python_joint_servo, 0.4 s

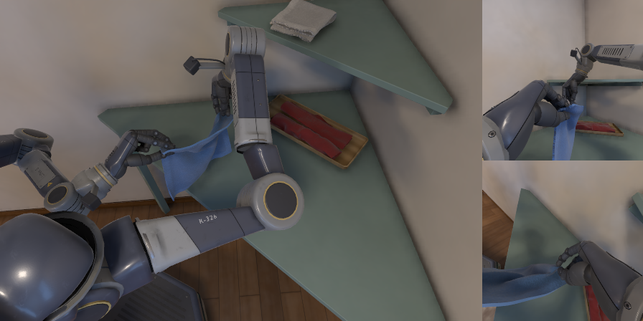R joints 32 79 -60 69 81 -90 -11, 565 -147 228, -24 -5 -97, 67 72 -21, 0, tips 15 49 122, 25 62 125, 4 40 121, -10 43 56, -22 42 51. L joints 19 43 -109 119 -55 -84 116, 396 -96 246, 68 -61 -40, -65 -25 -71, 0, tips 15 -38 126, 24 -50 126, 6 -51 126, -10 -43 56, -22 -42 51. Torso joints 553. Base. Camera 99 -464 776, 51 30 -81, 45 -89 -5
right.servo_j([0.557, 1.383, -1.050, 1.212, 1.415, -1.576, -0.189])
right.gripper.move(0.000)
right.move_thumb(0.015, 0.049, 0.122)
right.move_index(0.025, 0.062, 0.125)
right.move_middle(0.004, 0.040, 0.121)
right.move_ring(-0.010, 0.043, 0.056)
right.move_little(-0.022, 0.042, 0.051)
left.servo_j([0.326, 0.744, -1.910, 2.081, -0.961, -1.467, 2.028])
left.gripper.move(0.000)
left.move_thumb(0.015, -0.038, 0.126)
left.move_index(0.024, -0.050, 0.126)
left.move_middle(0.006, -0.051, 0.126)
left.move_ring(-0.010, -0.043, 0.056)
left.move_little(-0.022, -0.042, 0.051)
torso.move(0.553)
base.move(0.000, 0.000, 0.000)

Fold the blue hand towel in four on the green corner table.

right.servo_j([0.578, 1.369, -1.076, 1.216, 1.421, -1.552, -0.206])
right.gripper.move(0.001)
right.move_thumb(0.017, 0.064, 0.115)
right.move_index(0.023, 0.051, 0.122)
right.move_middle(0.004, 0.038, 0.120)
right.move_ring(-0.011, 0.043, 0.055)
left.servo_j([0.265, 0.738, -1.880, 2.057, -0.962, -1.491, 2.024])
left.gripper.move(0.001)
left.move_thumb(0.017, -0.063, 0.116)
left.move_index(0.021, -0.039, 0.121)
left.move_middle(0.005, -0.040, 0.120)
left.move_ring(-0.011, -0.042, 0.056)
left.move_little(-0.021, -0.041, 0.051)
torso.move(0.552)
